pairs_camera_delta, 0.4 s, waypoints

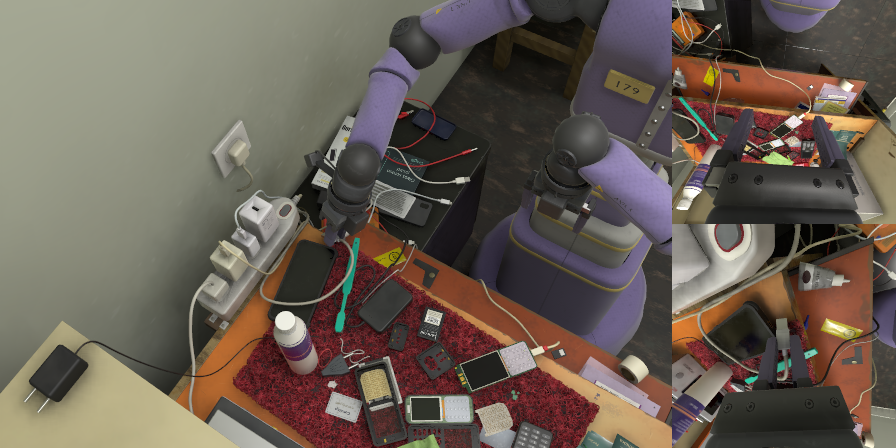R -2 19 1170, -20 61 77, 72 -44 53, 14. L 309 -17 981, 9 46 88, 83 46 -32, 68. Camera 1082, -9 -46 -88

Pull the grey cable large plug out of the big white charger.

R: position x=+1 y=+3 z=+7 rotation rx=-0.1 ry=+0.1 rz=+0.1 grip=+10 | L: position x=+0 y=+0 z=+0
